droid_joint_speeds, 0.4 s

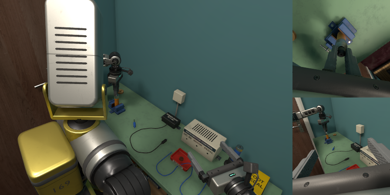R joints -4 43 38 123 -53 79 -49, 335 -255 299, 34 94 -7, 94 -33 10, 110. L joints 65 80 -58 109 -92 99 -24, 379 397 144, 0 0 -100, -79 -61 0, 17. Torso joints 397. Base. Camera -71 -407 766, 53 61 -59, 79 -62 6

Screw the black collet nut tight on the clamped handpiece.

[0.00, -0.01, 0.00, 0.00, 0.00, 0.00, -0.01, 0.00, 0.10, 0.01, -0.13, -0.01, 0.01, -0.03, -2.24, 1.00, 0.003, 0.000, 0.000, 0.000]
